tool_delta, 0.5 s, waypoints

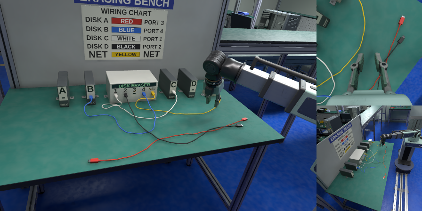R 296 464 875, 24 91 33, 79 1 -61, 30. Base. Camera 1364, 5 50 86, 100 -10 0

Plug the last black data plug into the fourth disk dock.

R525625560470496570500
